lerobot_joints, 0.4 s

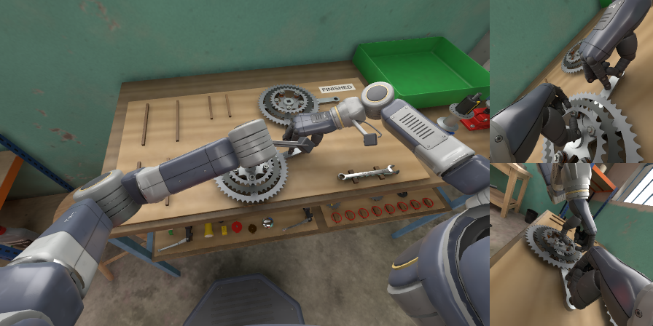R joints 66 67 -89 80 124 -72 -75, 462 -199 30, -3 35 -94, 18 92 34, 0, tips 21 44 81, 17 48 124, 6 44 74, -10 40 66, -23 39 60. L joints -2 56 -70 95 16 -94 65, 459 -98 42, 7 -1 -100, -98 20 -7, 11, tips 18 -29 107, 18 -66 107, 6 -43 74, -10 -40 66, -22 -39 59. Torso joints 507. Base. Camera 101 -11 537, 55 -8 -83, -15 -99 0
{"right_j1.pos": 65.8, "right_j2.pos": 67.2, "right_j3.pos": -88.7, "right_j4.pos": 79.8, "right_j5.pos": 123.6, "right_j6.pos": -71.5, "right_j7.pos": -75.2, "right_grip.pos": 0, "right_thumb_x.pos": 21.0, "right_thumb_y.pos": 43.8, "right_thumb_z.pos": 80.6, "right_index_x.pos": 17.2, "right_index_y.pos": 47.6, "right_index_z.pos": 124.4, "right_middle_x.pos": 6.2, "right_middle_y.pos": 43.7, "right_middle_z.pos": 74.3, "right_ring_x.pos": -10.4, "right_ring_y.pos": 40.2, "right_ring_z.pos": 66.5, "right_little_x.pos": -22.6, "right_little_y.pos": 39.0, "right_little_z.pos": 60.1, "left_j1.pos": -1.7, "left_j2.pos": 55.9, "left_j3.pos": -70.5, "left_j4.pos": 94.7, "left_j5.pos": 16.2, "left_j6.pos": -93.8, "left_j7.pos": 65.0, "left_grip.pos": 11, "left_thumb_x.pos": 17.6, "left_thumb_y.pos": -28.8, "left_thumb_z.pos": 106.6, "left_index_x.pos": 17.5, "left_index_y.pos": -65.5, "left_index_z.pos": 107.2, "left_middle_x.pos": 6.3, "left_middle_y.pos": -43.5, "left_middle_z.pos": 74.4, "left_ring_x.pos": -9.5, "left_ring_y.pos": -39.9, "left_ring_z.pos": 65.8, "left_little_x.pos": -21.7, "left_little_y.pos": -39.1, "left_little_z.pos": 59.2, "t1.pos": 507.3, "forward.pos": 0.0, "left.pos": 0.0, "turn_left.pos": 0.0}

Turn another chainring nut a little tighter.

{"right_j1.pos": 65.5, "right_j2.pos": 66.7, "right_j3.pos": -89.5, "right_j4.pos": 79.2, "right_j5.pos": 122.7, "right_j6.pos": -71.2, "right_j7.pos": -75.7, "right_grip.pos": 0, "right_thumb_x.pos": 21.0, "right_thumb_y.pos": 43.9, "right_thumb_z.pos": 80.7, "right_index_x.pos": 17.2, "right_index_y.pos": 45.5, "right_index_z.pos": 123.4, "right_middle_x.pos": 6.2, "right_middle_y.pos": 43.7, "right_middle_z.pos": 74.7, "right_ring_x.pos": -10.4, "right_ring_y.pos": 39.9, "right_ring_z.pos": 66.5, "right_little_x.pos": -22.3, "right_little_y.pos": 39.0, "right_little_z.pos": 60.4, "left_j1.pos": -1.1, "left_j2.pos": 55.1, "left_j3.pos": -71.1, "left_j4.pos": 94.6, "left_j5.pos": 16.0, "left_j6.pos": -92.3, "left_j7.pos": 64.2, "left_grip.pos": 11, "left_thumb_x.pos": 17.7, "left_thumb_y.pos": -28.7, "left_thumb_z.pos": 106.6, "left_index_x.pos": 17.6, "left_index_y.pos": -65.5, "left_index_z.pos": 107.1, "left_middle_x.pos": 6.1, "left_middle_y.pos": -43.8, "left_middle_z.pos": 73.8, "left_ring_x.pos": -9.6, "left_ring_y.pos": -39.8, "left_ring_z.pos": 65.8, "left_little_x.pos": -21.4, "left_little_y.pos": -39.2, "left_little_z.pos": 59.0, "t1.pos": 506.6, "forward.pos": 0.0, "left.pos": 0.1, "turn_left.pos": 0.0}
